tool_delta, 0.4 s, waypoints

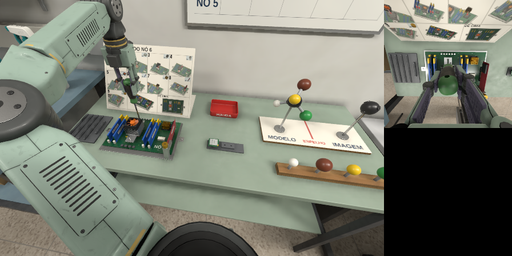R -229 334 531, 0 100 0, 99 0 -16, 32. Base. Head 9 46. Camera 530, 0 72 70, 100 0 0

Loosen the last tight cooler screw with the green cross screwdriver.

R501502503500500394491 B500500500
